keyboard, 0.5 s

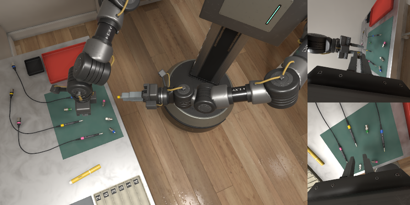R -179 896 343, -9 99 -5, -16 4 99, 25. L -28 843 376, -98 21 3, 21 98 -1, 11. Camera 996, 8 92 39, 100 -9 0

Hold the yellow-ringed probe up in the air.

R> a52 f49 s19 q5 j10 L> x11
